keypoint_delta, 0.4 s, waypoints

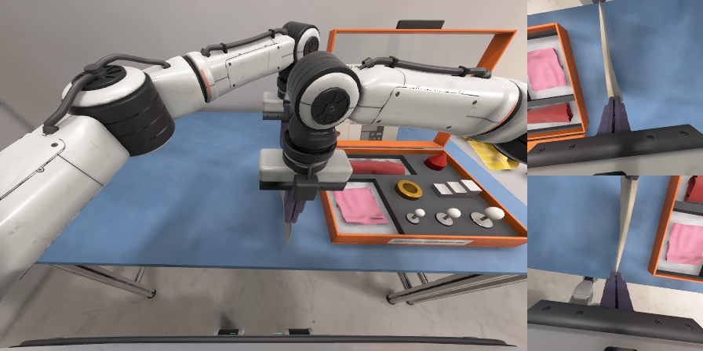R 58 336 188, 0 100 0, 100 0 -1, 2. L 62 337 394, 0 100 0, -100 0 2, 2. Base. Head 0 48. Camera 472, 0 74 67, 100 0 0

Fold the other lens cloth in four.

R485510500504500500496500500 L485510500495500500505500500 B500500500
